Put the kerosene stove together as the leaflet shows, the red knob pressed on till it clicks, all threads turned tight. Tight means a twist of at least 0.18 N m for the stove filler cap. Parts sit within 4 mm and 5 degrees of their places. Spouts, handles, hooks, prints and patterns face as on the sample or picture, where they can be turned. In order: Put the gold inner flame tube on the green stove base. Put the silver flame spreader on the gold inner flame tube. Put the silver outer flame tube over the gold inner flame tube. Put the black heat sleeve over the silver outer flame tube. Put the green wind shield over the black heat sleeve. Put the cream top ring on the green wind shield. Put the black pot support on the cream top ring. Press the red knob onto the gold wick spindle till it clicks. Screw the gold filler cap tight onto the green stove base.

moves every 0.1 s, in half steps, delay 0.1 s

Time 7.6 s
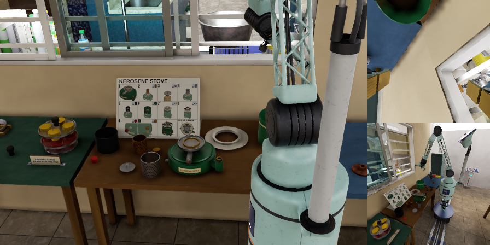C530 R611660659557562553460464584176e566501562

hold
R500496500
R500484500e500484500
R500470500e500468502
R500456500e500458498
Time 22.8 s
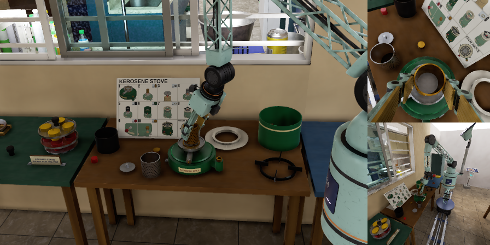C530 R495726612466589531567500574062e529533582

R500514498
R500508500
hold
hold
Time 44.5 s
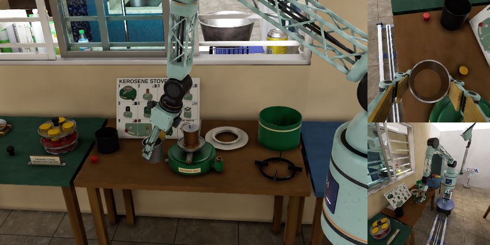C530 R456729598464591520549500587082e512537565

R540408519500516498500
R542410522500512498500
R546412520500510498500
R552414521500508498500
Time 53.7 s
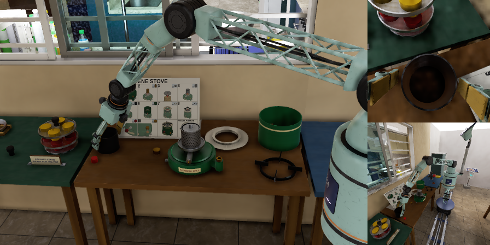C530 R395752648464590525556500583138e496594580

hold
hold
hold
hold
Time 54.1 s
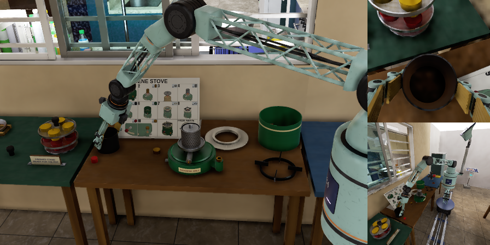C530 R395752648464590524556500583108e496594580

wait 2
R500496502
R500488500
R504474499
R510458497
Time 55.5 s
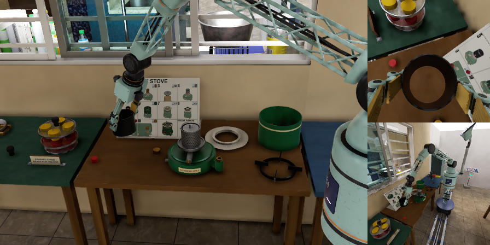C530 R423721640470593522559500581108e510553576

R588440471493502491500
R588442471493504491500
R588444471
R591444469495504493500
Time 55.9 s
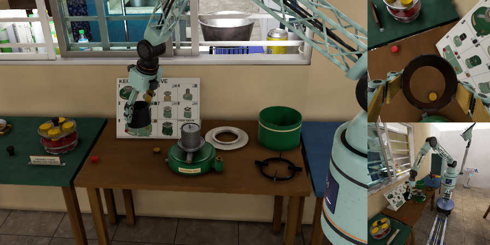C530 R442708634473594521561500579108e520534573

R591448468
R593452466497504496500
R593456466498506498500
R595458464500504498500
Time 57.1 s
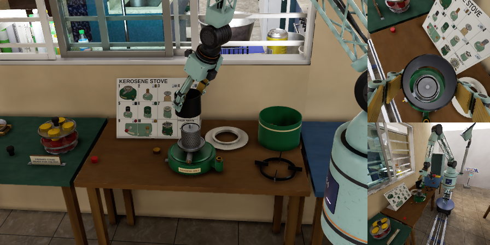C530 R495689613467590530568500573108e549501563

R502504500
hold
hold
R500504500
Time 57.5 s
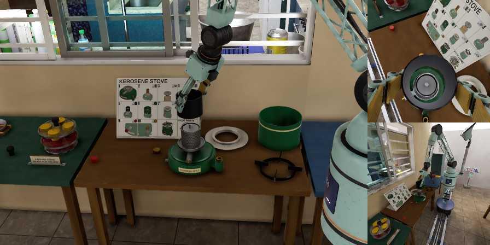C530 R495689613468590529568500573108e548501563

R500514500
R500530498
R500546498
R500558500
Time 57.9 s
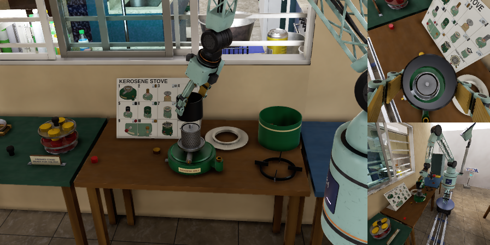C530 R495696613468590529568500573108e545506567

R502566500
R502570500
R500572500
R500574500
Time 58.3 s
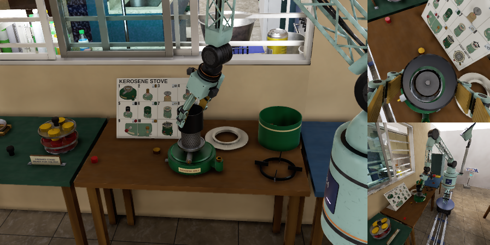C530 R495711613468590529568500573108e536518575

R500572500
R500560498
R500546498
R500530498
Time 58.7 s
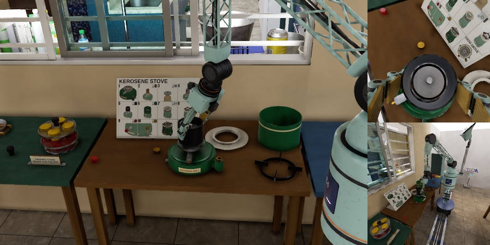C530 R495724613468590529568500573108e529531581

R502518500
R502508500
R500506500
hold
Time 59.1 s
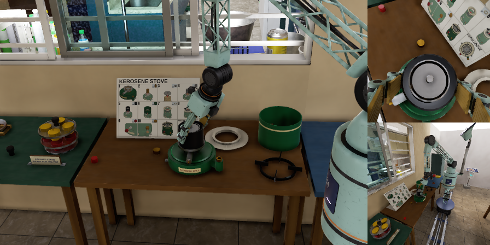C530 R495727613468590529568500573108e528533582

hold
R500502500500500500518
hold
hold
hold
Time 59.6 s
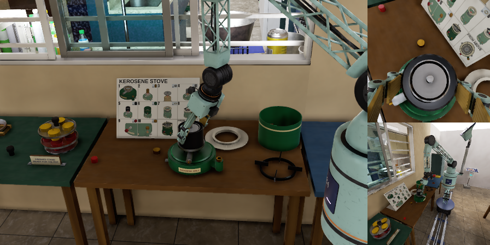C530 R495727613468590529568500573115e528533582

hold
hold
R500498500
R502494498
R504482497
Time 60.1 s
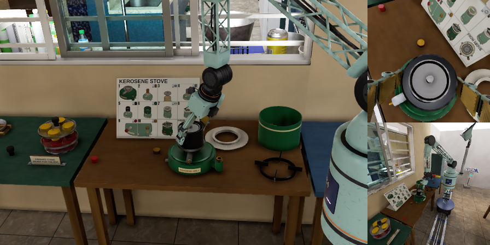C530 R495727613468590529568500573126e528533582

R507468493
R511452491
R513440490
R522438489498502500500
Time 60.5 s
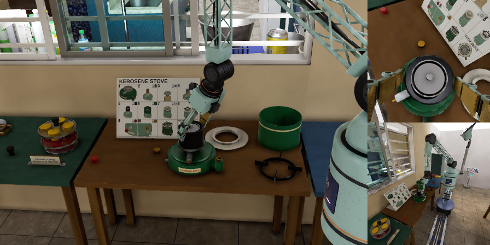C530 R497719611468590530568500573126e533524577

R533442492498508500500
R552454503496516499500
R573468510492522501500
R591480516490528499460
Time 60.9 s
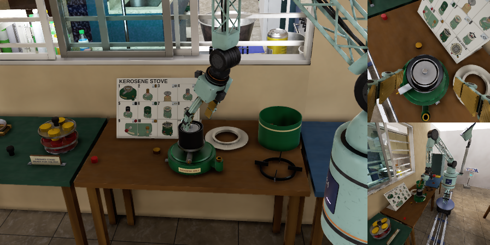C530 R506707610470590530574502567126e543513575

R602486521490534497460
R606492522492536497460
R608496522495536495460
R610500522495538493460
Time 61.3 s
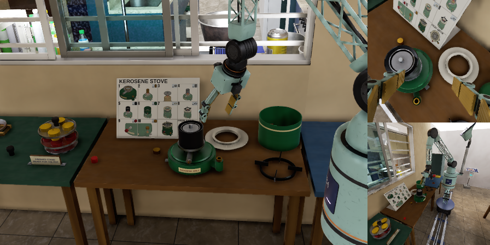C530 R528704614477592530588506547106e556508581

R610504522495538491460
R612506523493538491460
R610508522495538493460
R610510522495538493460
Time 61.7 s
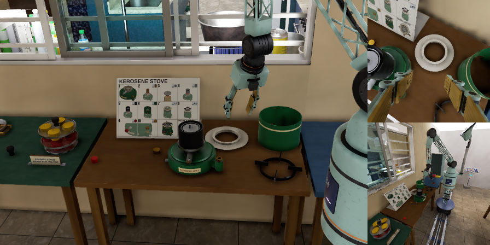C530 R552705619488595530598505521070e568507588

R610512522495538493472
R610512522497538494500
R610514522497538494500
R610516522497538494500
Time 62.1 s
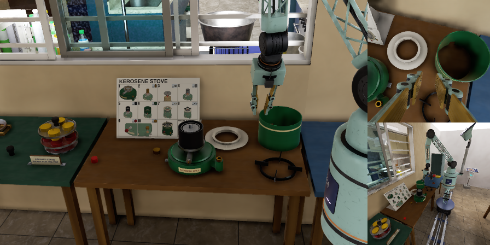C530 R576707624498596528600504493035e582508596

R610516520497540494500
R608518520497540494500
R606518522499538494500
R596520521501532496500
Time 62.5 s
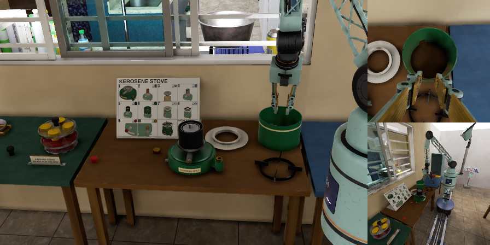C530 R599710628507597524594502465035e597511604

R579522516501526496500
R554522515501518496500
R529520510501510496500
R512512504
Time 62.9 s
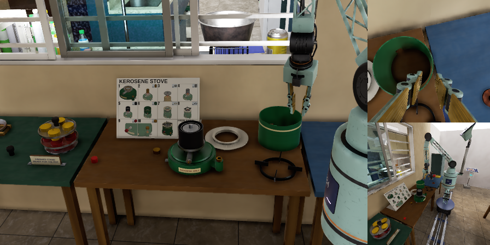C530 R615714632511597522586501450035e606515610

R502506502
hold
hold
hold
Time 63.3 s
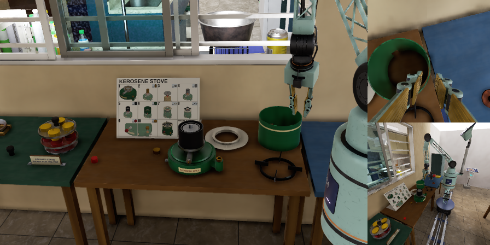C530 R615716632513597522586500449035e605516611

R502506500
R504516503500502500500
R505534507
R509550511500502500500
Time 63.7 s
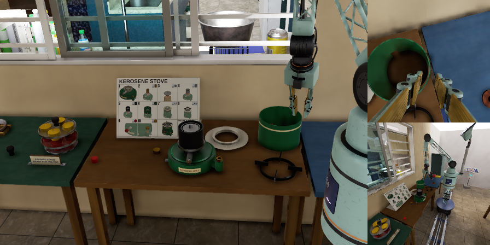C530 R616718633513597522586500448035e605520614

R510560515
R510560513500502500500
R507550509
R505536509
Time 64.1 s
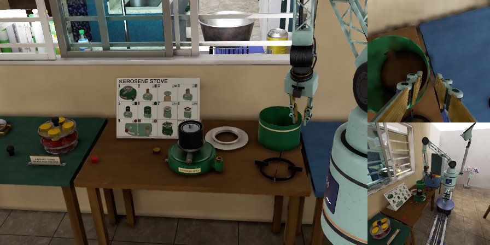C530 R618731635514597521585500447035e606532623

R503520504
R502510502
hold
R500500500
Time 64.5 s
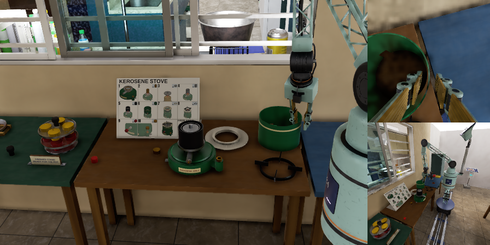C530 R618735636513597521585500447035e606535626

R500500500500500500465
R500500500
hold
hold
hold
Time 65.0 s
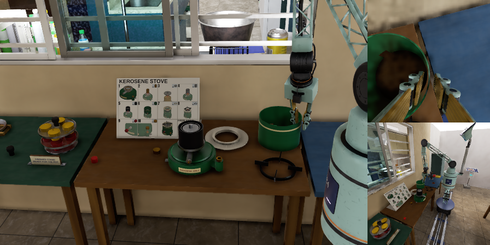C530 R618735636513597521585500447014e606535626

hold
hold
R500500502502500500500
hold
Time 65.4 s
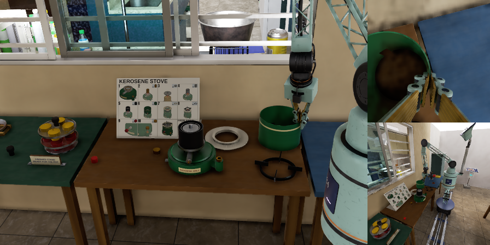C530 R618735636514597521585499447004e605535625

hold
hold
hold
R500496500
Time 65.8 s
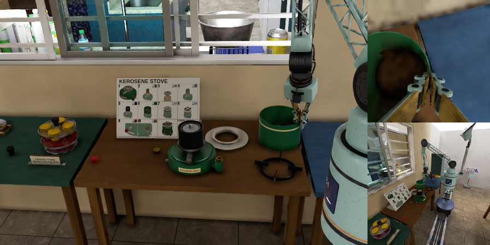C530 R618735636514597521585499447004e605535625

R500490500
R496478499502496502500
R490466501502492502500
R480460499502486502500
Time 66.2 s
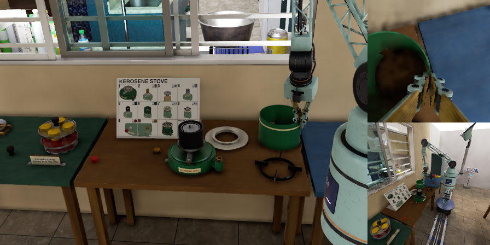C530 R618732636514597522586499449004e605531623

R470462500500478500500
R460468501500470500500
R453472502502466502500
R453472502502466502500
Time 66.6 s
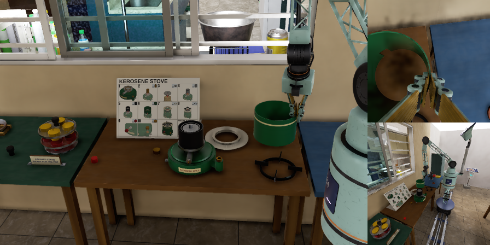C530 R611725636510597523594498466004e601524617

R453472502500464502500
R451472502500464500500
R451470502502466500500
R451468502502466500500
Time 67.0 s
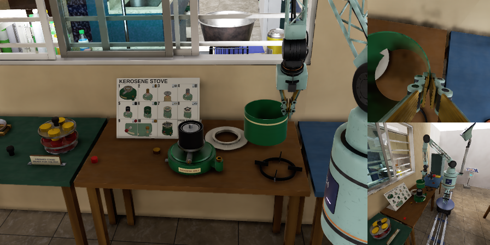C530 R600719636505597525600496493004e596519611

R453468502502464500500
R453466502500464502500
R451466502500464500500
R451464502500464500500
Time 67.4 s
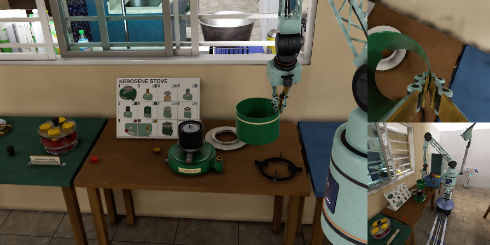C530 R590712636500597526598494521004e592512604

R449464501502466500500
R451462502502466500500
R450462499500466498500
R449462501500464498500
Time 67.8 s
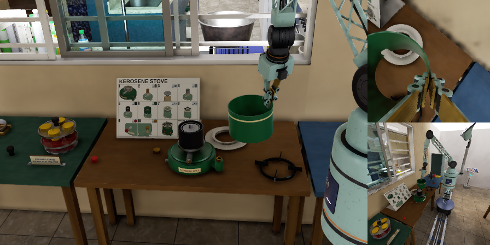C530 R579705636496597525588491547004e588506596

R447462501500464498500
R447462501500466500500
R445460501500466500500
R443458501500464498500
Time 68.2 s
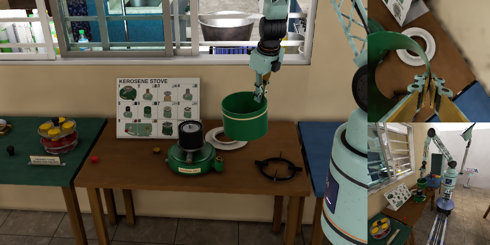C530 R568697636493597523571489569004e585500589

R439458500500464498500
R437458500500466498500
R436458500502466498500
R430460495500466498500
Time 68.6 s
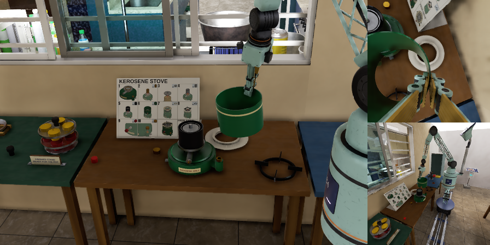C530 R556689637490597521550487586004e583495581

R428460495500464500500
R426460496498464500500
R428460499498464500500
R428464499496464499500
